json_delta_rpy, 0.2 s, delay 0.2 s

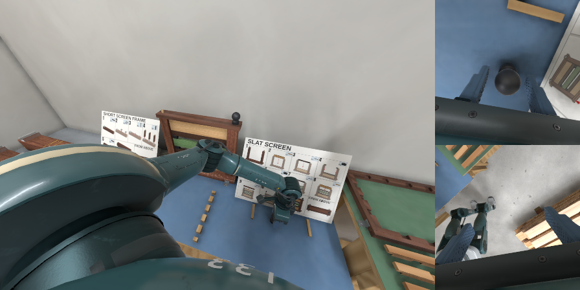R 349 -443 545, 0 0 -100, 0 -100 0, 110. L 476 72 27, 0 0 -100, 91 41 0, 56. Base. Head 42 38. Camera 94 58 648, 59 53 -61, 67 -75 0

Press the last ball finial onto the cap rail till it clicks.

{"left": {"position": {"x": -0.2, "y": -0.3, "z": -0.3}, "rotation": {"roll": 0.1, "pitch": 0.1, "yaw": 0.0}, "grip": 0.15}}
